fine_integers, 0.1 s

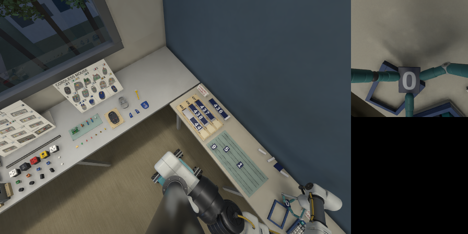R 389 -661 10, -29 -4 -96, 15 -99 -1, 36, tips 0 -24 167, 22 12 167, -21 12 167. Base. Camera 20 25 1146, 26 26 -93, 69 -72 -1
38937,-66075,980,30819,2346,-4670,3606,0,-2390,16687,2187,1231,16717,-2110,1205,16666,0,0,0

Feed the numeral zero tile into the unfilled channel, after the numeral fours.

38913,-59294,2163,30821,4647,-4417,2123,0,-2103,16570,1755,880,16518,-1774,1053,16557,5,-7,1
